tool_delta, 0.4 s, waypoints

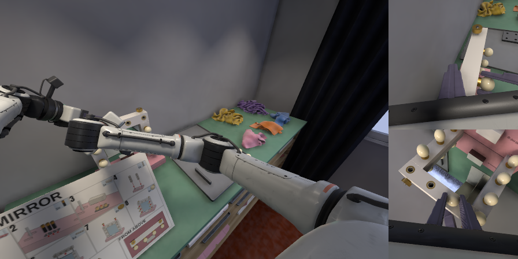R -323 294 438, -36 50 79, -63 50 -60, 30. L -372 280 498, 30 61 73, 92 0 -38, 0. Base. Head -30 33. Camera 567, 0 55 84, 100 0 0

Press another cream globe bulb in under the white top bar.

R501500499500500500512 L494505504499499500500 B499500499 E503500
